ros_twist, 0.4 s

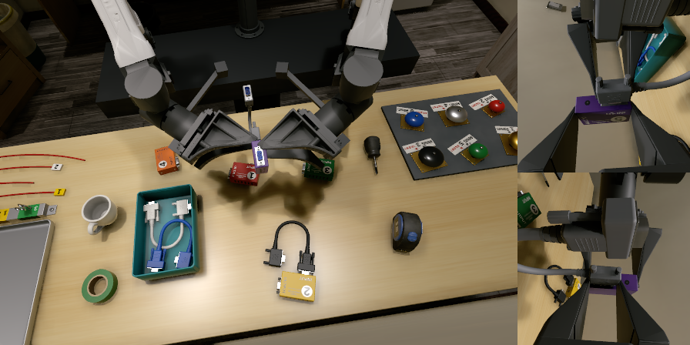R 443 -49 183, 63 74 -21, 33 -1 94, 33. L 466 -27 188, 53 -83 -19, -34 0 -94, 64. Camera 746 -53 609, -48 2 -87, 14 99 -6

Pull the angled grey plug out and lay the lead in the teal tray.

right_twist: {linear: {x: -0.181, y: 0.100, z: 0.074}, angular: {x: 0.21, y: -0.09, z: 0.91}}
right_gripper: {position: 0.023}
left_twist: {linear: {x: 0.191, y: 0.191, z: -0.110}, angular: {x: 0.29, y: 0.13, z: 1.03}}
left_gripper: {position: 0.054}
